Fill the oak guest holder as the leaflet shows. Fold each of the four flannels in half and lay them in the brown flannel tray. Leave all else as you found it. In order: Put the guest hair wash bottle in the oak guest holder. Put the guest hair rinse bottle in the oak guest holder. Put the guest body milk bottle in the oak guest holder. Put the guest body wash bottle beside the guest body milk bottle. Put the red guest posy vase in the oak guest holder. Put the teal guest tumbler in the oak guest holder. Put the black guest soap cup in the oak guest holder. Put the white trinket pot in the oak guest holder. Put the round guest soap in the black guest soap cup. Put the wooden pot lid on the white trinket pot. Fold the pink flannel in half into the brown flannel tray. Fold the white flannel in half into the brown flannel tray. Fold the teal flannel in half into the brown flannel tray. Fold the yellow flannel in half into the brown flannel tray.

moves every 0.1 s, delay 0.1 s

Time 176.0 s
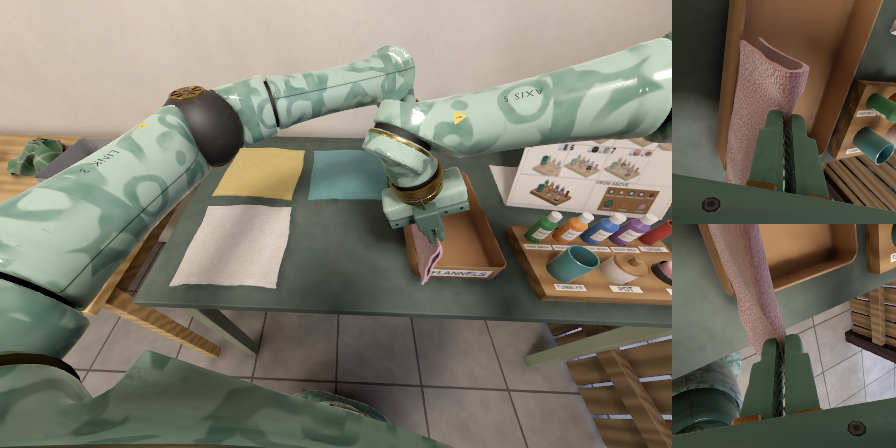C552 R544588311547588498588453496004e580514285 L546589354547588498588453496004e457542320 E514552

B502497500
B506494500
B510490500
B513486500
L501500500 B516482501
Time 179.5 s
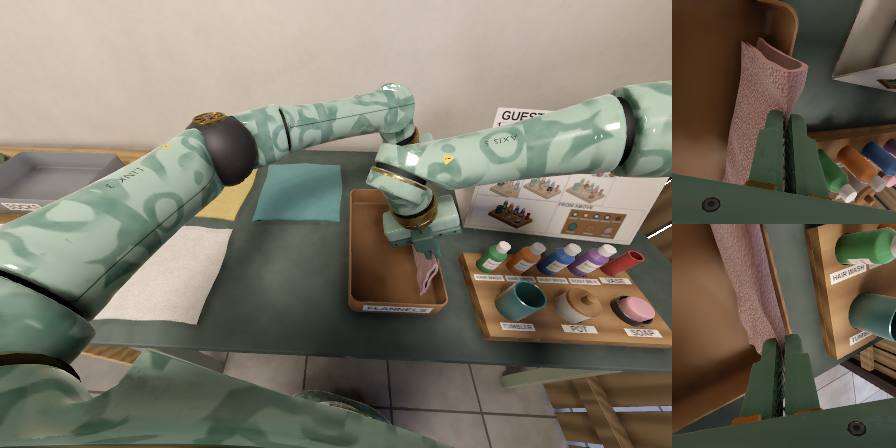C552 R546602310547588498588453496004e581522287 L548603353547588498588453496004e460550318 E514552

R488516500500500498500 L488516500
R488515499 L487515500
R487514499 L487514500500500499500
R487514500500500499500 L487514500
R486514500 L486514501500500499500
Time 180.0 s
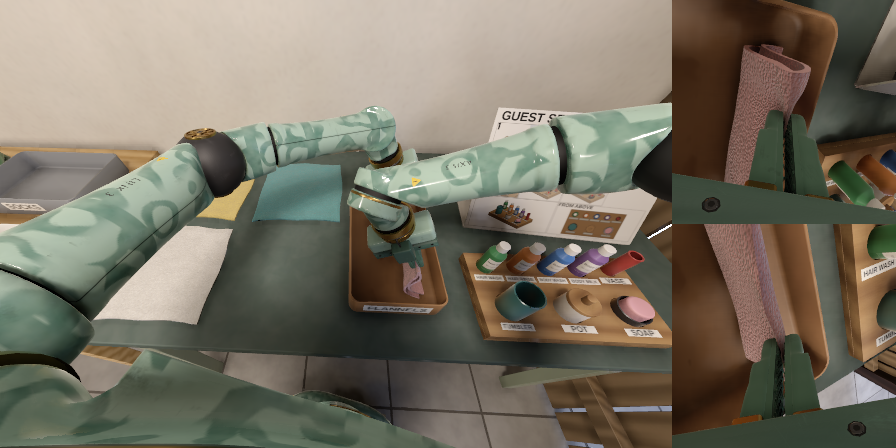C552 R541610310549587497587451496004e574529290 L543612354548587498587451496004e454555319 E514552

R485514500 L485514501
R485514500500499499500e485516503 L485513500500500499500
R486512500 L486512500
R487511500 L487512500500500499500
R487511500 L488511500
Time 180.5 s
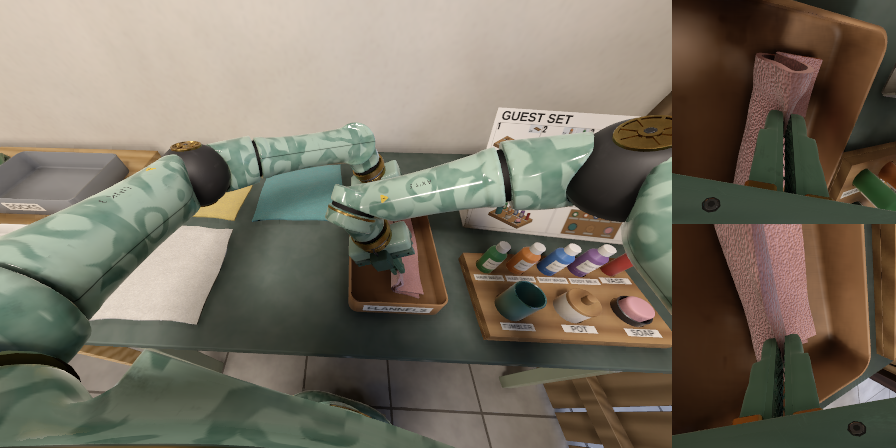C552 R533618311550587497587450496004e566536292 L535619354549587498587451496004e447560318 E514552

R488512500 L488511500
R488512500 L488511500
R488511500 L488511501
R488510500 L489511500
R490509500 L490509500
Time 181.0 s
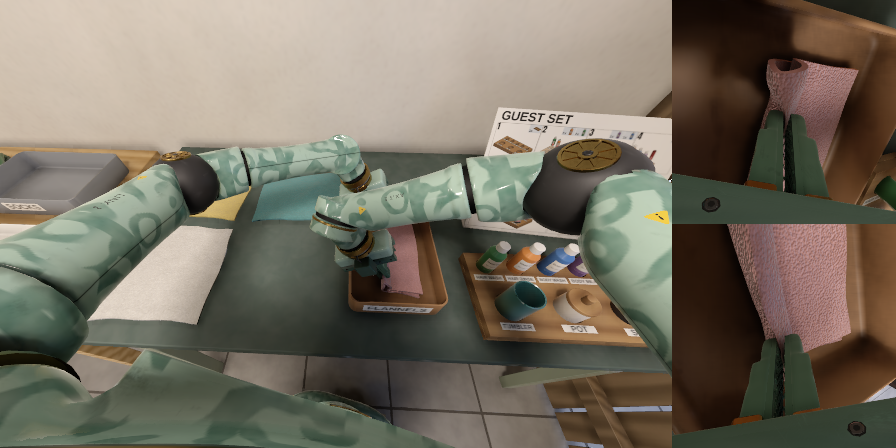C552 R526624311550587497587450496004e559542292 L528626354550587498587450496004e441563317 E514552

R493506500 L493506500
R496504499 L496504500e497499500
R498502499
L499500500
hold
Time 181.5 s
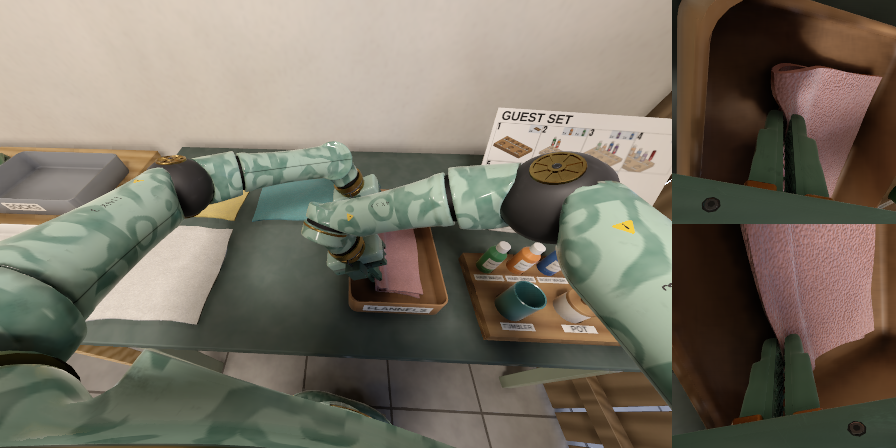C552 R523628311550587498587450496004e555544292 L525629355550587498587450496004e439564317 E514552

hold
R499499499 L499499499
R498499500501501499500 L498498499
R496498500 L496498500
R495498500500500500510 L495498500499500500510
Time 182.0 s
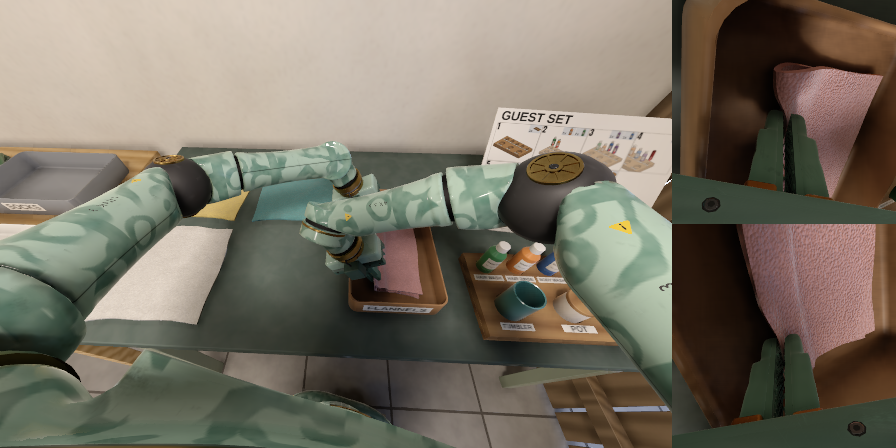C552 R523628311550587498586450496004e554544292 L525629354550587498587450496004e438564317 E514552

R496497499500500500505 L496497500499500500505
R498497499500500500506 L498497500500500499516
R499496500 L499496500
R500496500500500500509 L499496499500500500507
R499497500 L500496499
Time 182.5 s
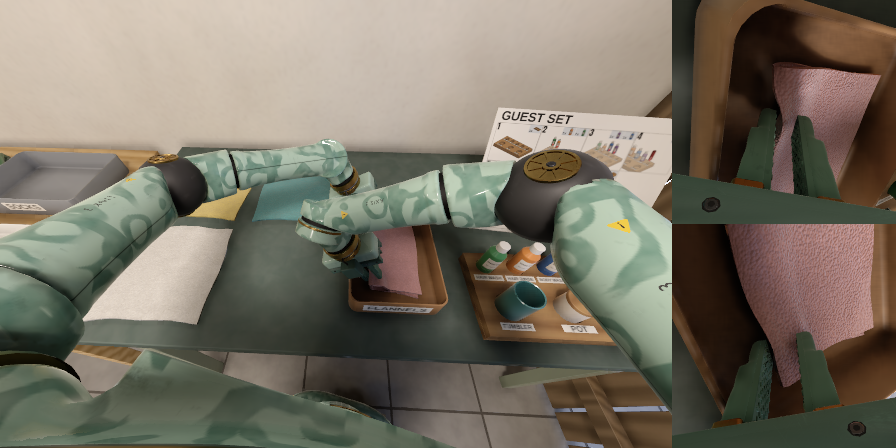C552 R521626311550587498586450495022e553544292 L523628355550586498586450496021e437564317 E514552

R499497499 L499497500
R498497499 L498497500
R497496500 L497496500
R495492500500500501500 L495492500500500501500
R493487500500500503505 L493487500500500503505
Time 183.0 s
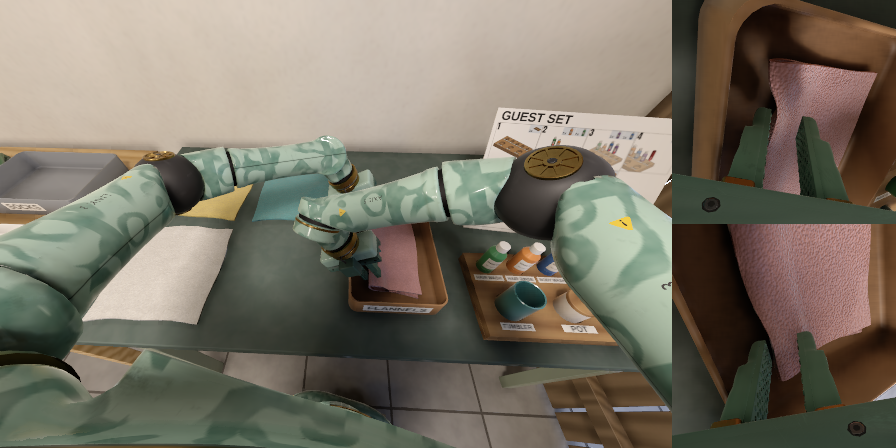C552 R520624311550587498586450495022e552543292 L522626355550587497586450496021e436563317 E514552

R491481501501500506500 L490482500501500506500
R489478501501500509503 L488478500501500509504
R488478501500500510500 L488478500500500510500
R489481501500500510508 L489480500500500511507
R489483501501500512500e519498500 L489483501500500512500
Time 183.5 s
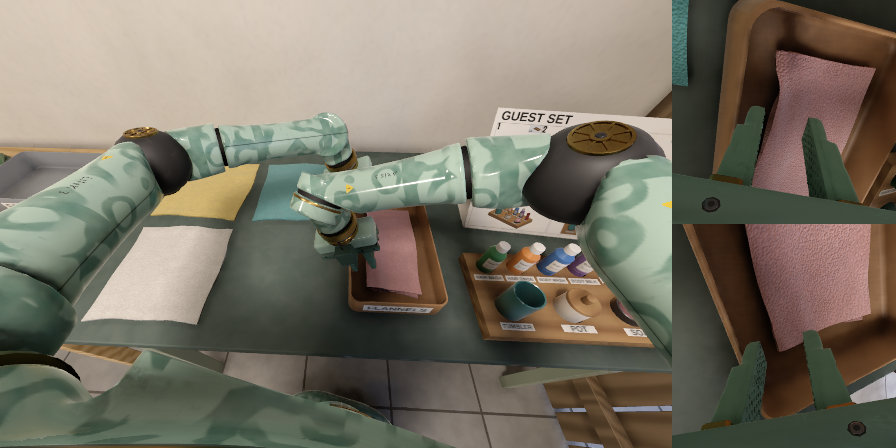C552 R514614312538593498592462495038e557537292 L516616355538592498592462496037e434555320 E514552

R489484500501500514508e523501499 L489485501501500514508
R489486500500500515500e524504498 L489486500501500515500
R489487500500500515507 L489486500501500515508
R490489500501500514500 L490488500500500515500
R491490501501501513503 L491489501500500513503
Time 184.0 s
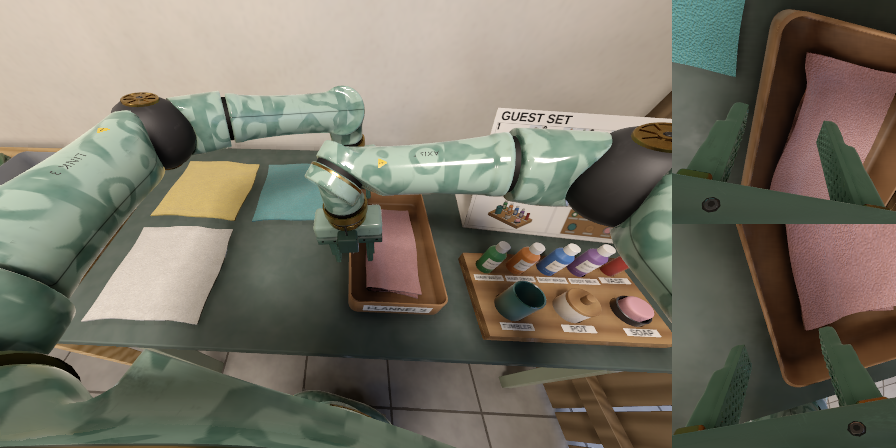C552 R509607312513599499599487495053e568537292 L511608356514599500599486496053e440544322 E514552

R494493500500501510500 L494492500500500510500
R496495500500500506500 L496495500501500507500
hold
R499499500500500501500 L499499499
hold
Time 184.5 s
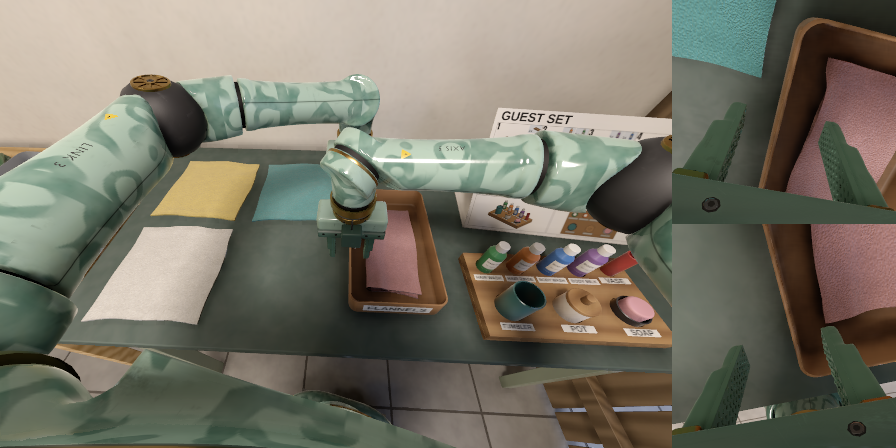C552 R506604313501600500600499495056e574539291 L508606356500600500600500496056e445539322 E514552

hold
L500499500
B499503500
B497507500
B495512500
B493518500
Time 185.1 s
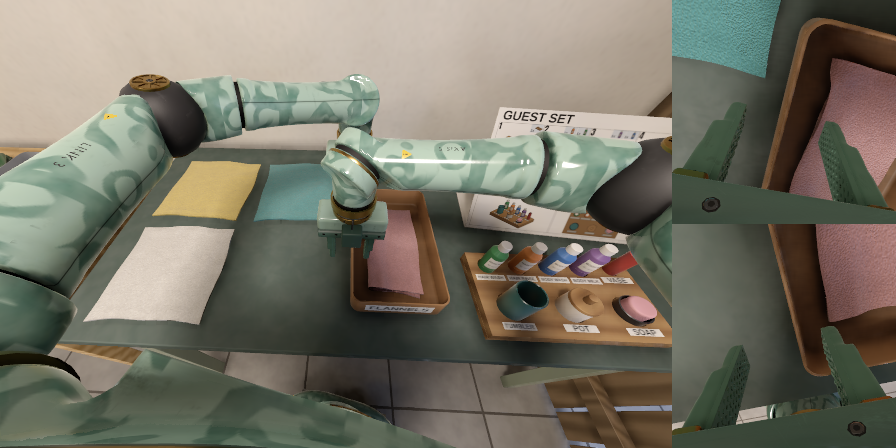C552 R506604313500600500600500495056e575540290 L508606356500600500600500496056e446539322 E514552

R499499499 B490523500
B488528499
B487532499
B485536499
B483539500
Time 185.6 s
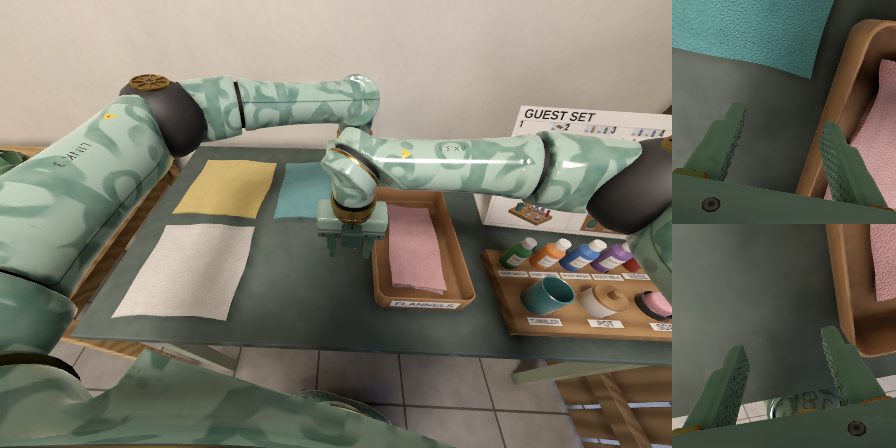C552 R506604313500600500600500495056e576540291 L508606356500600500600500496056e447539322 E514552

B482543500
B481545500
B480548499
B480549499
B479550499
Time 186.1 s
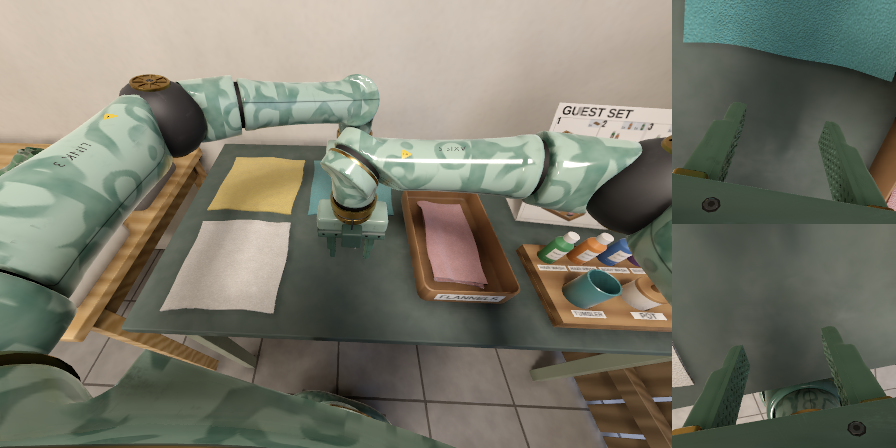C552 R506604313500600500600500495056e574540290 L508606356500600500600500496056e445539322 E514552

B479551500
B479551500
B479551500
B479549499
B480548499
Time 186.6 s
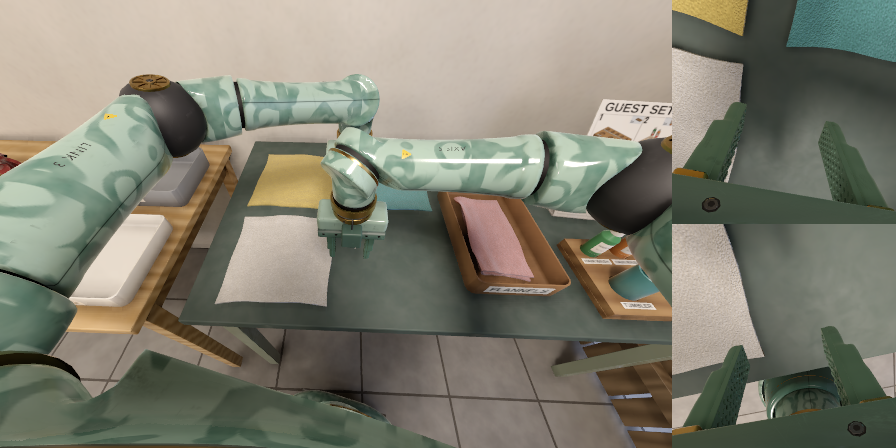C552 R506604313500600500600500495056e574540290 L508606356500600500600500496056e445539322 E514552

B481545500
B482543500
B484540500
B485536499
B487532499
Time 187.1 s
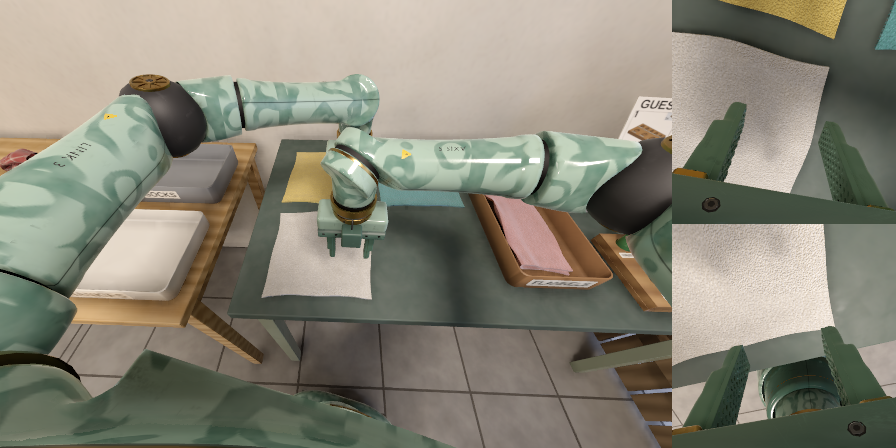C552 R506604313500600500600500495056e576540291 L508606356500600500600500496056e448539322 E514552

B488528500
B490523500
B492518500
B495513500
B497508500
